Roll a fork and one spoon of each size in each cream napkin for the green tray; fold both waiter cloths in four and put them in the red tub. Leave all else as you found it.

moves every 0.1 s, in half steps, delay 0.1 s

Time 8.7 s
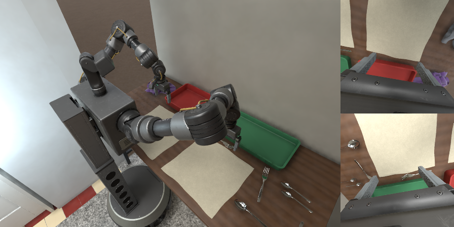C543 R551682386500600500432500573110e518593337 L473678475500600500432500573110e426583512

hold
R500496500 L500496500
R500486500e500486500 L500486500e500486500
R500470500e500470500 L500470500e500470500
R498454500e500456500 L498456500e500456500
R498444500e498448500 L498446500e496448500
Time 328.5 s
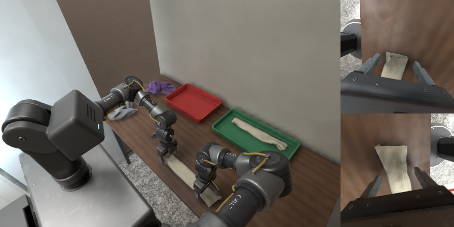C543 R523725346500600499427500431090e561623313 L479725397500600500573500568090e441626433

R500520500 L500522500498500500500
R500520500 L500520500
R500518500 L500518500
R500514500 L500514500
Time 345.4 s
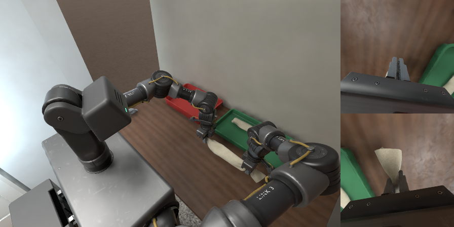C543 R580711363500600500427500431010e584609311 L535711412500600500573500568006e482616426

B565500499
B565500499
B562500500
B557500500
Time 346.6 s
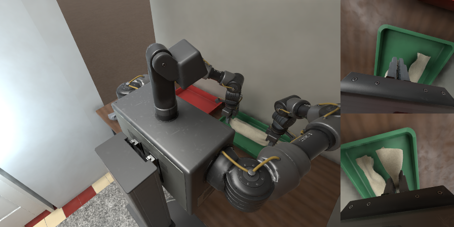C543 R618711397500600500427500432010e621609344 L573711446500600500573500568006e519616460

hold
hold
hold
hold
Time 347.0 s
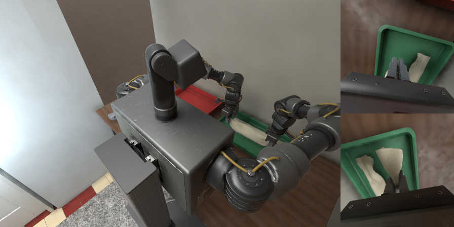C543 R618711397500600500427500432010e621609344 L573711446500600500573500568006e519616460

hold
hold
hold
hold
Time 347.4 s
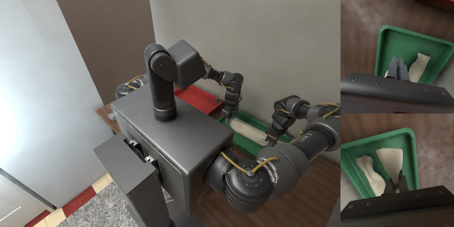C543 R618710396500600500427500432010e621609344 L573711446500600500573500568006e519616460

hold
hold
hold
hold
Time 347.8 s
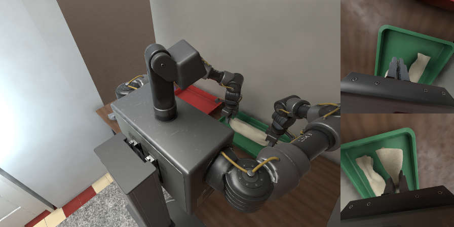C543 R618711396500600500427500432010e621609344 L573711446500600500573500568006e519616460

hold
R500504502 L500504502
R498510504502500498500 L498508504502500498500
R499518508 L499518508
R499526512502500496500 L499526512504500496500
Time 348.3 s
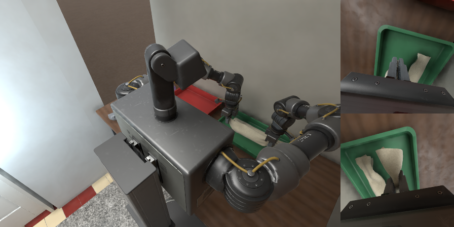C543 R618712397501600501427501432010e621610344 L573712446501600501573499568006e519617460

R501532514504500496500 L499532514
R501536514 L499534514504500496500
R501532512504500498500 L499532512
R501532510502500498500 L499530508504498496500
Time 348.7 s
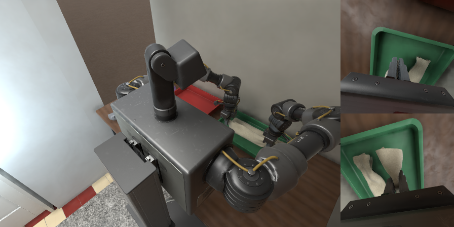C543 R618718400503600502427503432010e620614346 L573718449503600502573497568006e518620460

R500526506504500496500 L498528506
R500526504 L500526504
R500524500 L500524502
R502524500 L502522500
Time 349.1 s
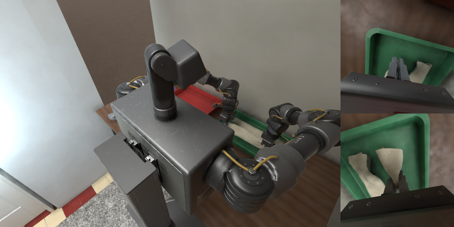C543 R618723401504600504427506432010e619618348 L573723450504600503572495569006e518624460

R502524500 L500522500502502498500
R500520502 L500522500
R500516500502500498500 L498518500
R500510500 L500512500
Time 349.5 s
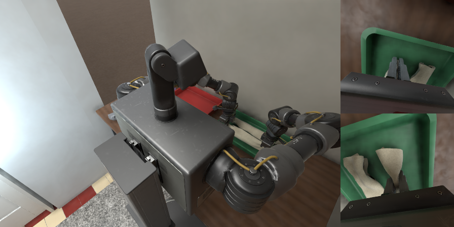C543 R618727401504600504427506432010e618622348 L573727450505600504573494568006e518627459

R500506498
R500502500
hold
hold
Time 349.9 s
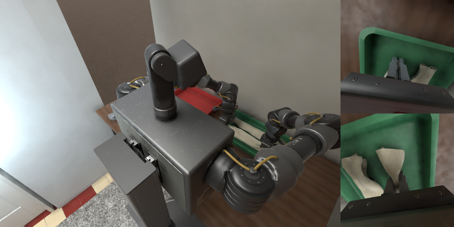C543 R618729401505600505427507432010e618623348 L573729450505600504573494568006e518628458

hold
R498498500500500500508 L498500500500498500510
R498498500500500500514 L498498500502498500517
hold
R500498498500500502511 L500496500500500500508
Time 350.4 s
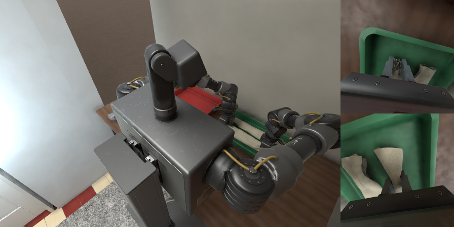C543 R618728401505600505427507432024e618623348 L573728450505600505572493569023e518628459

R498496498 L500498500500500500500
R500496498500500500509 L500498500500500500508
R498496500 L498498500
R500498500500500500508 L498496500500500500509
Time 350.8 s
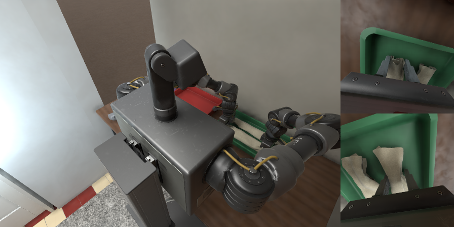C543 R618728401505600505427507432038e618622348 L573728450505600505572493569037e518628459

R498496500
R500496500500500500506 L500496500500500500506
R500496498 L500496498
R500494498 L500492498
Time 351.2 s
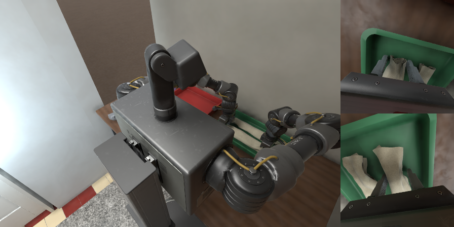C543 R618727401505600505427507432052e618622348 L573727450505600505572493569052e518628459

R498484498 L500484498
R498474500498500502503 L500474500500500500503
R498464500e504472498 L498466500
R500460500e504466500 L498460498
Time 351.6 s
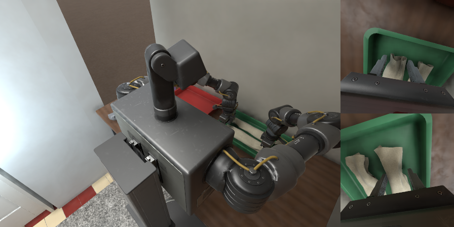C543 R618724401504600504427506432055e619620347 L573724450505600505572493569055e518626460

R498458496 L498458496498500502500
R496458494498500502500 L496456494
R489456491496500504500 L487456491496500504500
R485452487496500504500 L483452483e495464512
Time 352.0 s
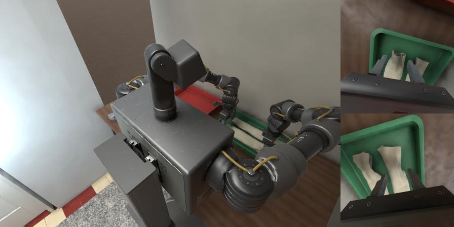C543 R617716400503600504427505432055e620614347 L572716449504600504572494569055e517621461

R478452480496500504500 L476452478496500504500e491464513
R476452478496500504500 L474452476496500504500e489466513
R480460479 L476460480494500504500e493466511
R485468485496500502500 L483470483
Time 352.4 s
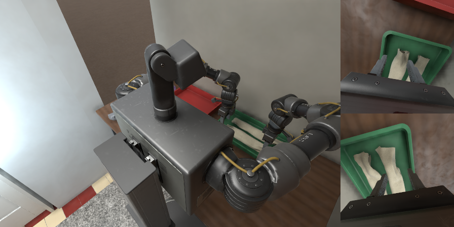C543 R613707396501600501427501432055e621608344 L568707445502600502573498569055e515615464

R491484493496500502500 L491484491
R496494498 L496494496498500502500
hold
hold
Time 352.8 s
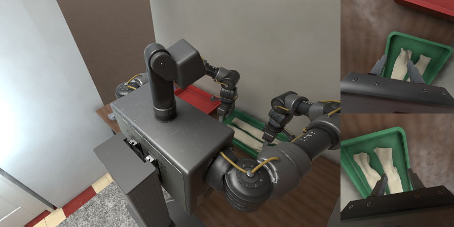C543 R612704395500600500427500432055e622605343 L566704444500600500573500569055e514611465

hold
B500500498
B499500491
B497500481
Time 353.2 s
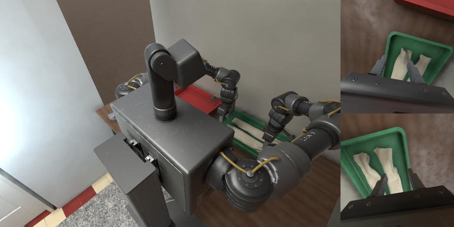C543 R612704395500600500427499432055e622605343 L566704444500600500573500569055e514611465

R502500498 B496500471
L502498496 B494500462
R502498494 B493500453
L502500496 B491500444
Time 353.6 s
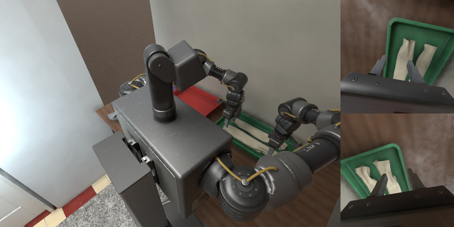C543 R615705382499600499421499438055e621605332 L574705435500600500579500562055e523611461

B491501437
R500500498 B489501429
L502498498 B489501424
B488501420
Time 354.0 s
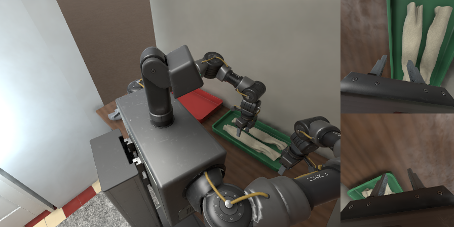C543 R618704354499600500411499454055e615605305 L588705413500600500589500546055e541611449

B488501418
B487501416
L498500500 B487501414
B487501414
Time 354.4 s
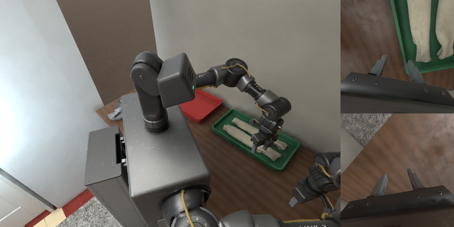C543 R616705322499600500404499473055e600605271 L598705386500600500596500527055e562611429

B487501416
B487501417
B488501422
B489501426
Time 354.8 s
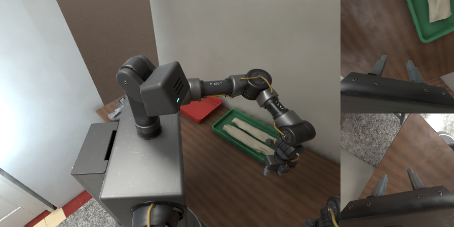C543 R602705283499600500400499500055e577605241 L602705350500600500600500501055e578611404

B490501432
B491501440
L500500502 B492501448
L500500504 B494501457
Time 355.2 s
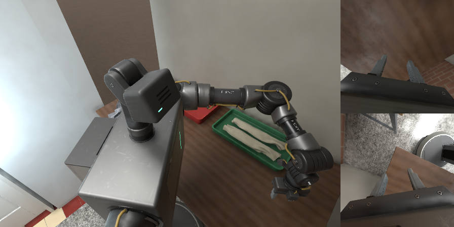C543 R587704259499600500402499519055e553605222 L600705324500600500598500482055e586611380

B495500465
R502500504 B496500475
L500500502 B498500485
R502500504 L500500504 B498500493
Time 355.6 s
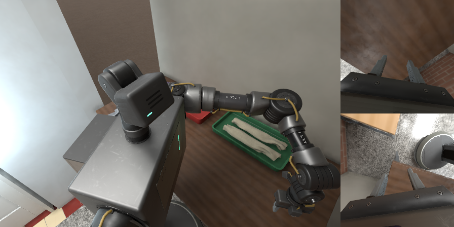C543 R578704248500600500404499528055e539605213 L597705313500600500596500473055e588611368

B491500499
B477500500
B463500501
B451500501
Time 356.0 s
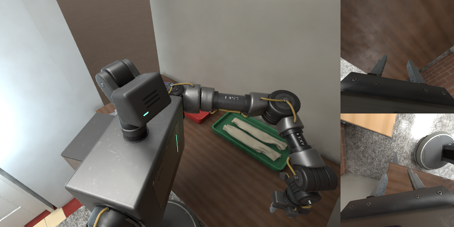C543 R574705249498600500404498528055e534605214 L593706313499600500596501472055e585611368

B443500501
B436500500
B435500500
B438500500
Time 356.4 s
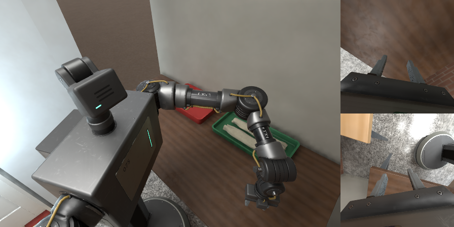C543 R548704257500600500404500528055e512605220 L567704321500600500596500472055e564611375

B445500500
B454500500
B467500500
B481500500
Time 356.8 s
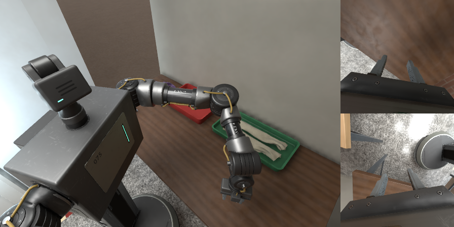C543 R529704263500600500404500528055e491605227 L548704327500600500596500472055e542611381

B494500502
B499500508
B499500517
B498500527
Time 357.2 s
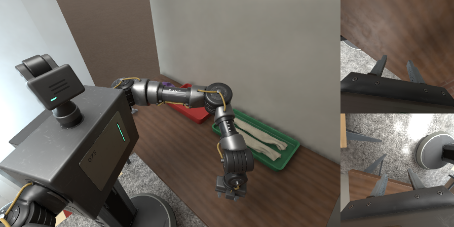C543 R527705265499600500404499527055e487605230 L545705330500600500596500473055e537611384

R494494506 L494494506 B497500537
B496500547
B496500555
R504502502 L502502502 B495500562
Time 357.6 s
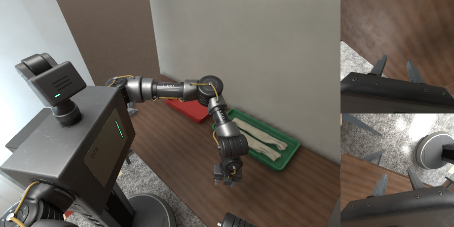C543 R534704280500600500401500516055e497605238 L544704346500600500599500484055e531611397

R504502502 B495500568
L498500502 B494500575
B493500580
B492500584
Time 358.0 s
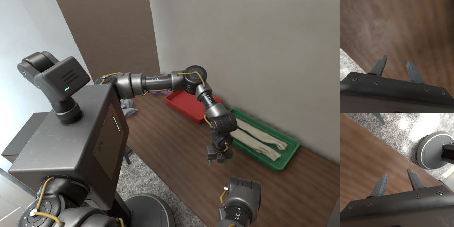C543 R543705307499600500400499496055e514605258 L540705373500600500600500504055e518611420

R498498502500498500500 B493500586
B493499588
L500500500 B493499588
B493499587
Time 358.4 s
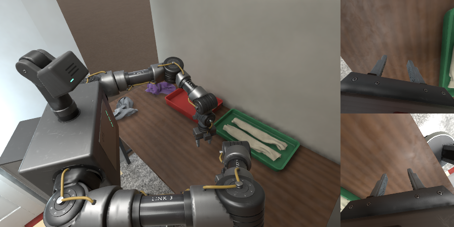C543 R546705341499600500404499471055e529605286 L527705405500600500596500528055e494611445

B493499584
B493500581
B493500575
B494500570
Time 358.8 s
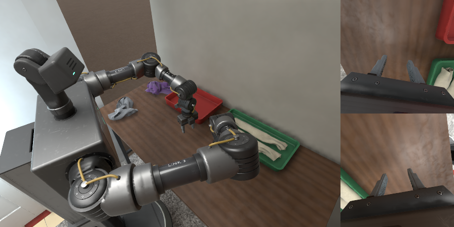C543 R540704374499600500414499450055e537605317 L507705432500600500587500550055e465611463

L502500498 B495500564
B495500556
R502500498 B496500547
B496500539
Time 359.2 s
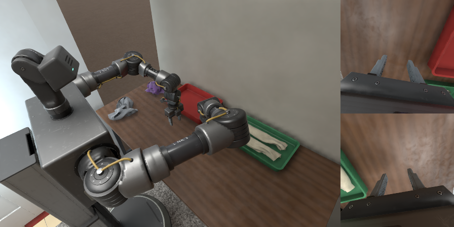C543 R531704397499600499424499435055e539605342 L489705448500600500577500564055e441611472

L502498496 B498500529
B498500520
R502500498 B499500510
R502500496500502500500 L504500498
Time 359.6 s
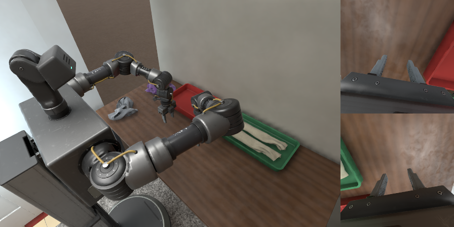C543 R526704406499600499429499430055e537605354 L480704454500600500571500570055e428611474

R502500496 L502500498
hold
hold
hold
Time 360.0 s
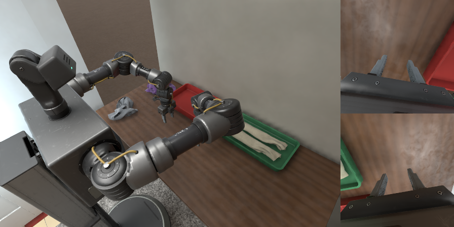C543 R527704406499600499429499430055e537605354 L480704454500600500571500570055e428611474

L488496507500496500497
L473490514500488500495e477486520
Re500500500 L450480526500478500500e455478537
L431472537500472500497e437468549
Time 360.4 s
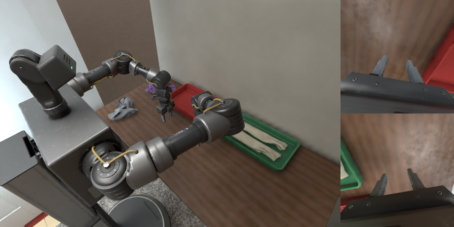C543 R527704406499600499428499430055e537605354 L478704455500600500569500572050e426610475

L417468544500466500500e422466556
L411464549500464500497e418466550
L409466547498462500500e415458544
L409466547498462500497e407458543
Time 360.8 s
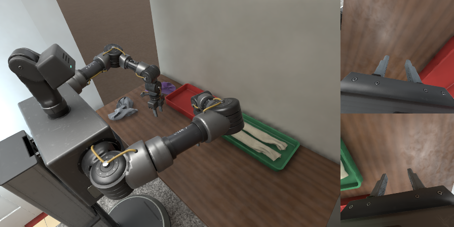C543 R527704406499600499428499430055e537605354 L464698463501600500553499585044e413604485

L409464547498460500500e405462537
L407464549500460502500
L409468549500462502500
L411472549500462502500
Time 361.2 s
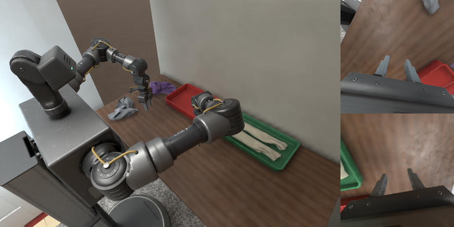C543 R527704406499600499428499430055e537605354 L445691473500600500527500596041e395598492

L419480544500462500500
L425488542500462500500
L429496539500462500500
L431500539500460502500
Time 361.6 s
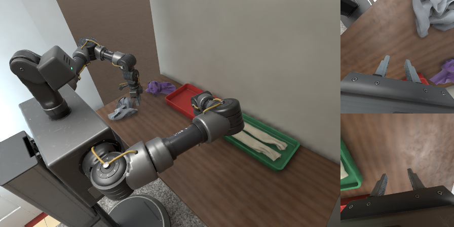C543 R527704406499600499428499430055e537605354 L430688481501600500502500600041e377596496

L433504539500460502500e432500503
L435504539500460500500
L435504539500462500500
L433504539500462500500
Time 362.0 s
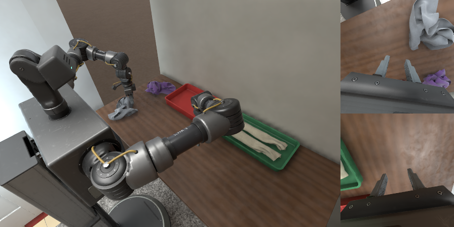C543 R527704406499600499428499430055e537605354 L417688489501600500477500597041e363597497

L433504539500462500500
L435504539500460500500
L437504537500462500500
L442504534500466502500
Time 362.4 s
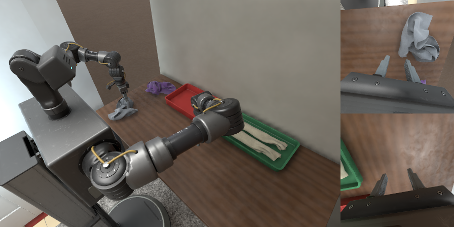C543 R527704406499600499428499430055e537605354 L405689496501600500453500588041e349599496

L452504528500472502500
L467502519500480500500
L483500509
hold
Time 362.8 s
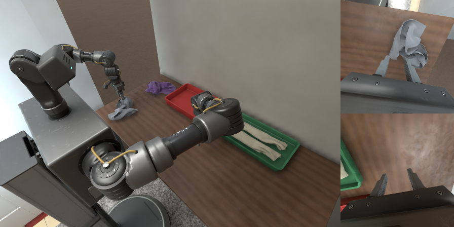C543 R527704406499600499428499430055e537605354 L396690501500600500439500579041e340601494

hold
hold
L504508504
L509520507
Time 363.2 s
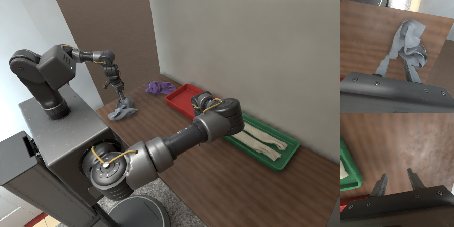C543 R527704406499600499428499430055e537605354 L396690501500600500439500579041e339601494

L515536515
L520548521e533510510
L524558524500500502500
L526562526
